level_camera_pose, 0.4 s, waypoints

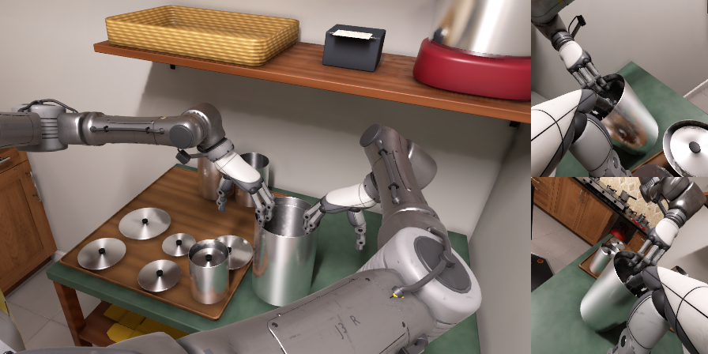R 175 542 629, 0 100 0, -93 0 37, 93, tips 10 -3 133, 25 106 135, 6 106 136, -11 106 131. L -30 543 710, 0 100 0, -93 0 37, 93, tips 10 4 134, 25 -105 135, 6 -106 135, -11 -106 131. Base. Camera 733, 3 52 85, 100 -5 0
R544636407500600500407500537093t500500500i500500500m500500500r500500500 L492636427500600500407500537093t500500500i500500500m500500500r500500500 B500500500

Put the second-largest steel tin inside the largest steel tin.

R544636407500600500407500538099t499493500i500494503m500507500r499500502 L493636427500600500408500539087t499507499i500509504m500494500r499494500
